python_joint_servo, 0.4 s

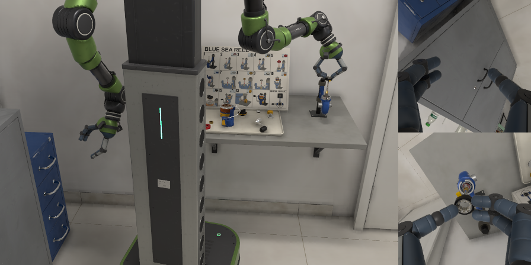R joints 35 4 93 -39 -79 -113, 401 -534 978, -1 -5 -100, 19 98 -5, 17, tips 0 -17 129, 12 17 130, -12 17 131. L joints -16 -46 81 5 -67 85, -82 340 784, -23 66 -71, -54 -70 -47, 72, tips 0 45 145, 12 -44 146, -12 -44 146. Torso joints 824. Base. Camera -1352 -450 1567, 86 23 -45, 26 -97 0
right.servo_j([0.606, 0.072, 1.619, -0.687, -1.384, -1.965])
right.gripper.move(0.017)
right.move_thumb(0.000, -0.017, 0.129)
right.move_index(0.012, 0.017, 0.130)
right.move_middle(-0.012, 0.017, 0.131)
left.servo_j([-0.280, -0.802, 1.419, 0.095, -1.164, 1.489])
left.gripper.move(0.072)
left.move_thumb(0.000, 0.045, 0.145)
left.move_index(0.012, -0.044, 0.146)
left.move_middle(-0.012, -0.044, 0.146)
torso.move(0.824)
base.move(0.000, 0.000, 0.000)

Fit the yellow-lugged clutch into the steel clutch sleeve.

right.servo_j([0.601, 0.074, 1.559, -0.706, -1.346, -1.912])
right.gripper.move(0.003)
right.move_thumb(0.000, -0.015, 0.128)
right.move_index(0.012, 0.015, 0.129)
right.move_middle(-0.012, 0.015, 0.129)
left.servo_j([-0.279, -0.802, 1.419, 0.094, -1.164, 1.488])
left.gripper.move(0.073)
left.move_thumb(0.000, 0.046, 0.145)
left.move_index(0.012, -0.045, 0.146)
